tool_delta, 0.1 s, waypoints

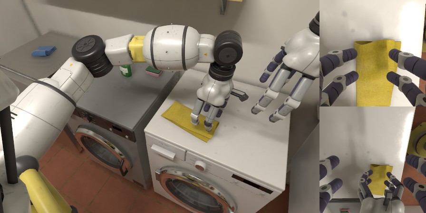R 366 454 469, -16 98 9, -47 0 -88, 149, tips 29 -87 234, 29 87 235, -29 88 235, -29 -88 234. L 191 637 529, -3 100 1, -59 -1 -80, 69, tips 30 48 234, 29 -47 234, -29 -47 234, -29 47 235. Camera 704, -3 73 69, 100 4 0

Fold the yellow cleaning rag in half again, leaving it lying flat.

R500499500500499500501t500499500i500500500m500500500r500500500 L500505502499500500476t500492498i500512497m500511497r500489497
